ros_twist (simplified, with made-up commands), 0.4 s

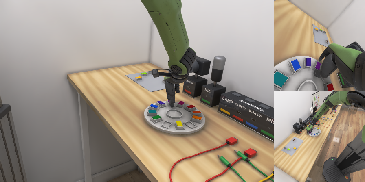R 175 -597 879, 6 -10 -99, 100 7 5, 24, tips 15 20 124, 15 74 126, 6 43 74, -10 40 66. Base. Camera -573 -473 1245, 91 1 -41, 2 -100 3

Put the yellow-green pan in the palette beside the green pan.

twist: {linear: {x: 0.000, y: 0.001, z: 0.016}, angular: {x: 0.00, y: 0.00, z: 0.00}}
gripper: {position: 0.024}
thumb: {thumb_x: 0.000, thumb_y: 0.000, thumb_z: 0.000}
index: {index_x: 0.000, index_y: 0.000, index_z: 0.000}
middle: {middle_x: 0.000, middle_y: 0.000, middle_z: 0.000}
ring: {ring_x: 0.000, ring_y: 0.000, ring_z: 0.000}
cmd_vel: {linear: {x: 0.000, y: 0.000}, angular: {z: 0.000}}
